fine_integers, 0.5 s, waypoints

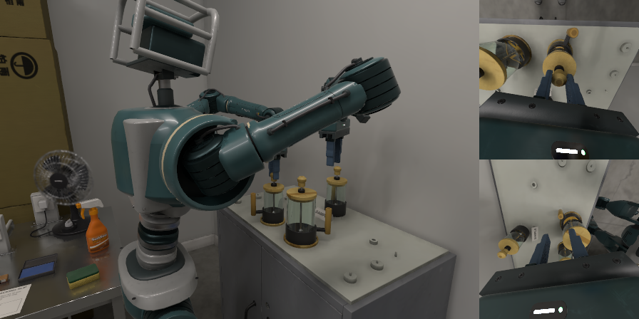R 485 -108 282, 0 0 -100, -93 -36 0, 37. L 422 108 194, 0 0 -100, 21 98 0, 26. Base. Camera -146 -695 487, 46 86 -23, 88 -48 -2
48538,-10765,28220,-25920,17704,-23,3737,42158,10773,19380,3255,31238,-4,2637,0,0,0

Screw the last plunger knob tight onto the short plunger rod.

48674,-10754,28158,-25926,17708,-6,3737,42134,10711,19387,3384,31226,-5,3737,-14,-4,0
